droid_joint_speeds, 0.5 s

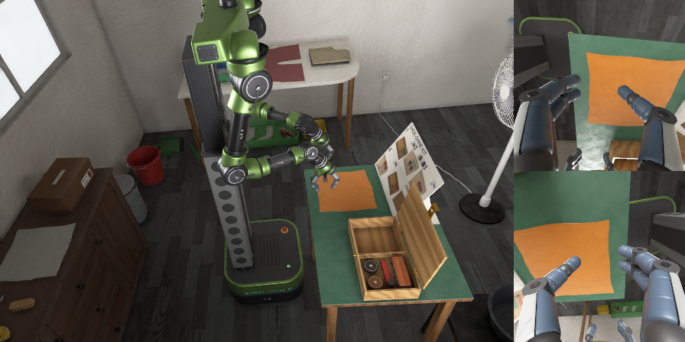R joints -21 -25 113 -20 -52 -148, 353 -147 913, 1 0 -100, -100 6 -1, 53, tips 0 -36 145, 12 34 146, -12 34 146. L joints -39 -17 107 -26 -58 -137, 364 50 913, 1 0 -100, 100 -6 1, 53, tips 0 36 145, 12 -35 146, -12 -35 147. Torso joints 799. Base. Camera 127 -1340 2151, -5 74 -67, 99 -4 -11

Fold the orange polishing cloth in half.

[-0.01, 0.01, -0.02, -0.01, 0.01, 0.02, 0.57, 0.000, 0.000, 0.000, 0.000, 0.000, 0.000, 0.000, 0.000, 0.000, 0.01, 0.00, -0.02, 0.00, 0.02, 0.00, 0.58, 0.000, 0.000, 0.000, 0.000, 0.000, 0.000, 0.000, 0.000, 0.000, -0.026, 0.000, 0.000, 0.000]
